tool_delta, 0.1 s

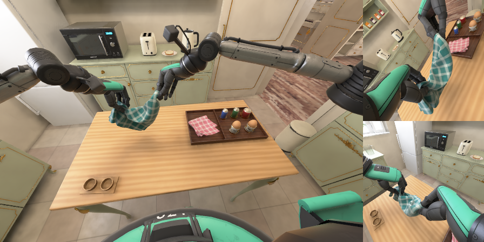R -78 259 361, -45 82 -35, -49 10 87, 0, tips 15 42 125, 24 49 125, 4 49 125, -12 47 122, -28 49 109. L -221 306 343, 0 100 0, -42 0 -91, 0, tips 17 -43 122, 21 -58 125, 4 -55 125, -12 -51 122, -28 -54 109. Base. Head -8 46. Camera 567, 0 74 68, 100 0 0

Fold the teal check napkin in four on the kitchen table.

R512502495495483508500t502522491i496488496m500495498l500500500 L502498509500500491500t500488495i500510496m500505498r500500500l500500500 B500500500
